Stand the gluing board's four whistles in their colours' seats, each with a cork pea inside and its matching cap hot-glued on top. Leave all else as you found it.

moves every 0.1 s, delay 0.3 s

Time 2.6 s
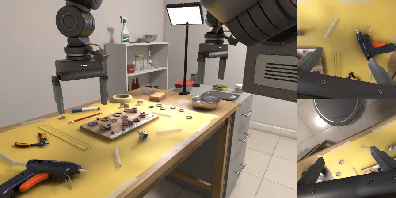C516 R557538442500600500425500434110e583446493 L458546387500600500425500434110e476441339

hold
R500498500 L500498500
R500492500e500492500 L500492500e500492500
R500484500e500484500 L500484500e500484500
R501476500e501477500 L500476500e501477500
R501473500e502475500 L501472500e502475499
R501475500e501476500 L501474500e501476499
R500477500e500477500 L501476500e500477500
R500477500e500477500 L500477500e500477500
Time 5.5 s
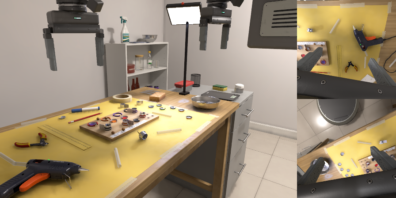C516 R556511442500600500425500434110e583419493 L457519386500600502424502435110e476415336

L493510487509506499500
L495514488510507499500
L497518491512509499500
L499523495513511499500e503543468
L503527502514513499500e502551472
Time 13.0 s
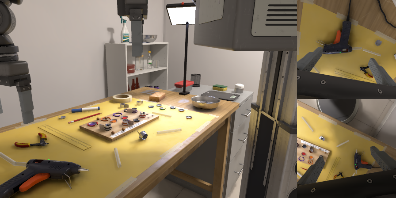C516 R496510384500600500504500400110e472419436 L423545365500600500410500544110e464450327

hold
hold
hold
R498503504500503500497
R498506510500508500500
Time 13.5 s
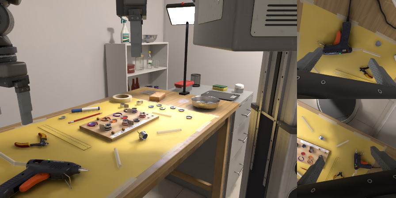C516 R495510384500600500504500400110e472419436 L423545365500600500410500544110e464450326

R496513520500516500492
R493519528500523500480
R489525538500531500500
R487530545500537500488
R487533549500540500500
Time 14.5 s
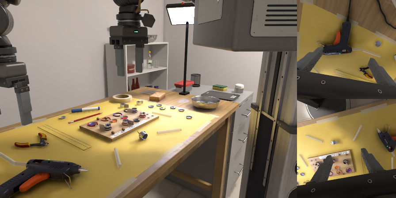C516 R487528409500600500437500423065e462434458 L422546364500600500410500544110e464450326

R493531552501541500500
R494530552501541500496
R496529552500541500500
R498529553500541501500e523523559
R499528554500541501500e528521557
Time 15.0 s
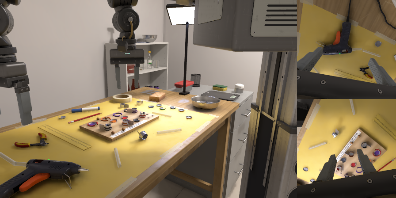C516 R482544434501600500401500484050e461448485 L422546364500600500410500544110e464450326

R500528554501541500500e531520554
R501527554500541500500e538519555
R502527555500541500497e543518552
R502526555500541500500e545515547
R503526553500540500500
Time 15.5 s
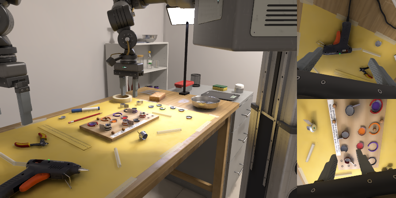C516 R480558460500600500415500552046e472460513 L422546364500600500410500544110e464450326

R503523546501535501500
R503518538501529501500e536515526
R501512526500520500500
R501508517500512500500
R499503508500506500500
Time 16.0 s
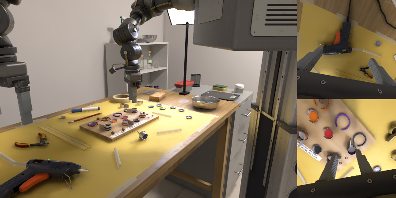C516 R481572487500600500468500595043e493468536 L422546365500600500410500544110e464450326

hold
hold
hold
hold
R501499497
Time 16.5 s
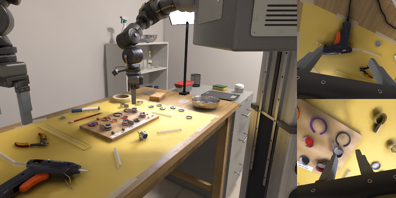C516 R481575495500600500488500599043e501471541 L422546364500600500410500544110e464450326

R501497494500502501500
R502497489500505501500
R503497486500507500500
R503498487501506500500
R501499490500504500500
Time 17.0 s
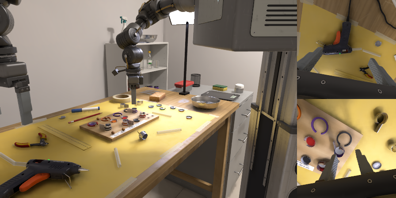C516 R481575494500600500489500599043e500471541 L422546365500600500410500544110e464450326

R501500495500502500500
hold
R500500500
hold
hold
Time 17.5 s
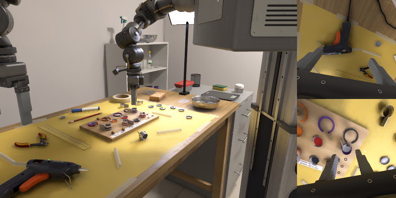C516 R482574489500600500498500600043e497471538 L422546364500600500410500544110e464450326

R500504500
R500509500
R500516500
R500520500
R500519500
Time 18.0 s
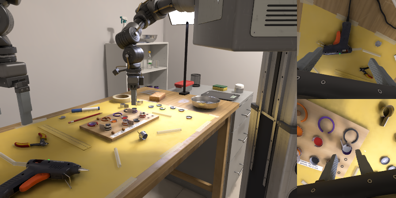C516 R482575489500600500498500600043e496472538 L422546364500600500410500544110e464450326

R500513500
R500506500500500500500
hold
hold
R500500500500500500479
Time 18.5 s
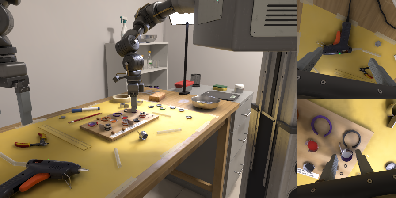C516 R482583489500600500498500600043e496477537 L422546364500600500410500544110e464450326

hold
hold
hold
hold
hold
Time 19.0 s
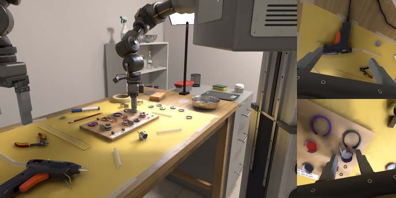C516 R482583489500600500497500600039e496477537 L422546364500600500410500544110e464450326

R500500500500500500496
hold
hold
R500494500
R500487500500499500500
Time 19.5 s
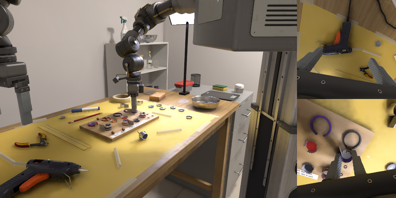C516 R482583489500600500497500600025e496477537 L422546364500600500410500544110e464450326

R498481498500491500500
R495481497500482500500
R492484496500474500500e492486496
R491490495500470500500e490490493
R489495494500466500500
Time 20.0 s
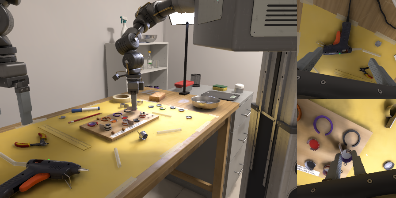C516 R482579489500600500493500600025e496475537 L422546365500600500410500544110e464450326

R489497494500463500500
R488498494500461500500
R488499494500460500500
R488500494500459500500
R488500494500459500500e489497490
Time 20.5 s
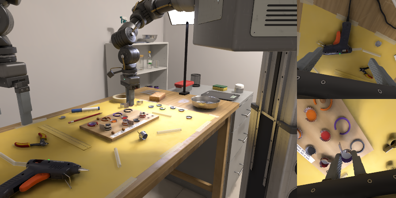C516 R477574486500600500444500583025e492471535 L422546364500600500410500544110e464450326

R488500494500459500500e488494490
R488499494500459500500
R488499494500460500500
R488499494500460500500
R488500494500460500500
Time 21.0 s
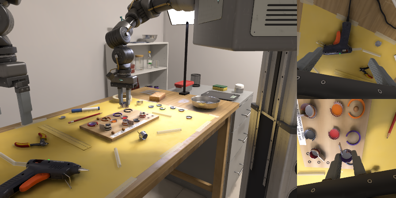C516 R471574483500600500404500526025e487469530 L422546364500600500410500544110e464450326

R489500494500463500500
R491499495500471500500
R494499497500480500500
R497500499500490501500
hold
